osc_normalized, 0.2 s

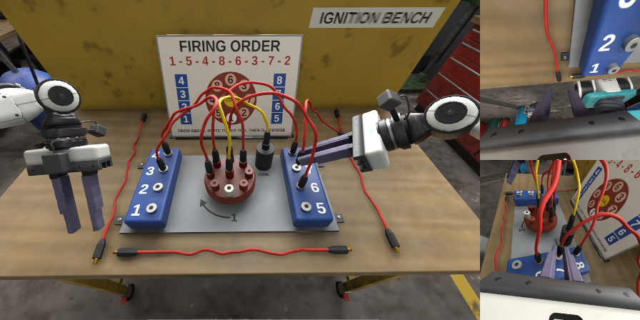R 473 -164 114, 25 71 -66, 94 -33 0, 17. L 310 327 82, -64 -7 -77, 11 -99 0, 38. Base. Head 0 50. Camera 147 0 490, 64 0 -77, 0 -100 0

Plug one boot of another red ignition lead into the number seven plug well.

[-0.002, -0.004, -0.029, 0.014, 0.001, 0.000, 0.99, 0.000, 0.000, 0.000, 0.000, 0.000, 0.000, 0.40, 0.000, 0.000, 0.000, 0.000, 0.000]
